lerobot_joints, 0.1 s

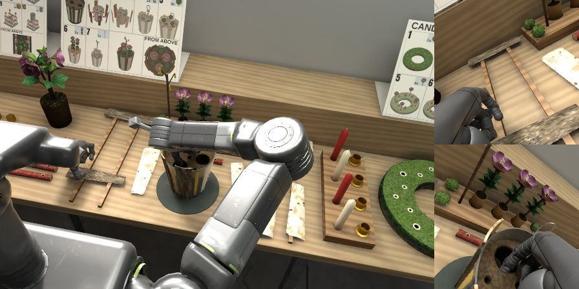R joints 112 27 -119 108 63 -72 105, 502 -105 994, 1 0 -100, 96 -28 0, 11, tips 10 27 124, 20 63 125, 6 45 63, -10 43 56, -22 42 51. L joints 49 54 -60 118 40 -66 65, 466 186 907, 0 -21 -98, -100 -2 0, 30, tips 16 -16 107, 16 -79 108, 6 -43 74, -10 -40 66, -21 -39 59. Torso joints 326. Base. Camera -176 -280 1796, 68 8 -73, 17 -98 6
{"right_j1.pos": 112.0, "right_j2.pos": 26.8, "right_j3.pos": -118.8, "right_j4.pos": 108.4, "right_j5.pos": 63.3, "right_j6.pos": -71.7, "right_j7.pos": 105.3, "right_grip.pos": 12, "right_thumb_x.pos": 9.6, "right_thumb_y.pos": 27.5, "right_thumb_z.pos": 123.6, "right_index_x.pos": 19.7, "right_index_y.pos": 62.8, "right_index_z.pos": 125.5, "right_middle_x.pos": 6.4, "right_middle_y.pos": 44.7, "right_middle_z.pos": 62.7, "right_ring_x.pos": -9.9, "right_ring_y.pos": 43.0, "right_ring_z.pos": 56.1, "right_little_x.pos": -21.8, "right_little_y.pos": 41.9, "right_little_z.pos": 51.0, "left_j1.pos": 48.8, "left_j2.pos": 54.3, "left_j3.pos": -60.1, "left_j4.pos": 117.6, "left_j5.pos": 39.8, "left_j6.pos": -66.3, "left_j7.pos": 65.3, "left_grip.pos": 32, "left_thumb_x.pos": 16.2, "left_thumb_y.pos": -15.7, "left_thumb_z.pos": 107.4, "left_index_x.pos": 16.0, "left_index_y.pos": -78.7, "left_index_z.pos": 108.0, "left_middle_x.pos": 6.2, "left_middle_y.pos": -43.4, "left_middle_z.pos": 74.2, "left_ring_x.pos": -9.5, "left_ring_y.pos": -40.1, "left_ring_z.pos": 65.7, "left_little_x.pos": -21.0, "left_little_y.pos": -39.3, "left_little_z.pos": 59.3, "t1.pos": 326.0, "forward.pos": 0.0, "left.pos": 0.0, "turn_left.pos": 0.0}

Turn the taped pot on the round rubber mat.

{"right_j1.pos": 111.8, "right_j2.pos": 23.2, "right_j3.pos": -118.7, "right_j4.pos": 105.2, "right_j5.pos": 67.1, "right_j6.pos": -77.3, "right_j7.pos": 112.5, "right_grip.pos": 0, "right_thumb_x.pos": 25.6, "right_thumb_y.pos": 60.5, "right_thumb_z.pos": 109.6, "right_index_x.pos": 21.1, "right_index_y.pos": 32.8, "right_index_z.pos": 111.5, "right_middle_x.pos": 6.4, "right_middle_y.pos": 44.7, "right_middle_z.pos": 62.7, "right_ring_x.pos": -10.0, "right_ring_y.pos": 42.5, "right_ring_z.pos": 55.8, "right_little_x.pos": -21.1, "right_little_y.pos": 41.1, "right_little_z.pos": 51.6, "left_j1.pos": 48.7, "left_j2.pos": 54.4, "left_j3.pos": -60.1, "left_j4.pos": 117.6, "left_j5.pos": 39.7, "left_j6.pos": -66.2, "left_j7.pos": 65.4, "left_grip.pos": 31, "left_thumb_x.pos": 16.2, "left_thumb_y.pos": -15.6, "left_thumb_z.pos": 107.5, "left_index_x.pos": 16.0, "left_index_y.pos": -78.9, "left_index_z.pos": 108.1, "left_middle_x.pos": 6.2, "left_middle_y.pos": -43.4, "left_middle_z.pos": 74.3, "left_ring_x.pos": -9.6, "left_ring_y.pos": -40.0, "left_ring_z.pos": 65.7, "left_little_x.pos": -21.7, "left_little_y.pos": -39.3, "left_little_z.pos": 59.4, "t1.pos": 326.6, "forward.pos": 0.0, "left.pos": 0.0, "turn_left.pos": 0.0}
